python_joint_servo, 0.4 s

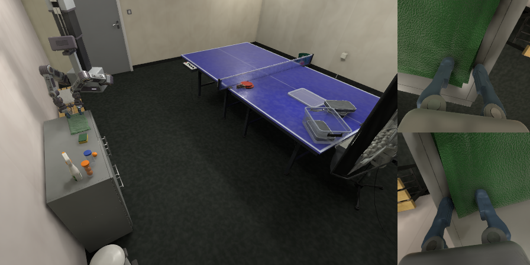R joints 139 -3 8 128 -6 -10 -114, 304 -144 18, -2 16 -99, 84 54 7, 34. L joints 126 -19 61 114 41 -7 -16, 246 -55 18, 13 -8 -99, -84 -54 -7, 30. Torso joints 454. Base. Camera 1951 1124 1227, -76 1 -65, 0 100 1
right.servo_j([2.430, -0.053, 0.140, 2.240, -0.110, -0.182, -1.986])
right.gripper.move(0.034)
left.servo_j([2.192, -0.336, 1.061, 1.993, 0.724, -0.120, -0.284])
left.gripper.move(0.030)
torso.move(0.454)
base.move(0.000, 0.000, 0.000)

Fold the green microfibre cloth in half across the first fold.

right.servo_j([2.407, -0.070, 0.155, 2.194, -0.103, -0.205, -1.965])
right.gripper.move(0.013)
left.servo_j([2.157, -0.300, 1.047, 1.993, 0.740, -0.101, -0.324])
left.gripper.move(0.009)
torso.move(0.453)
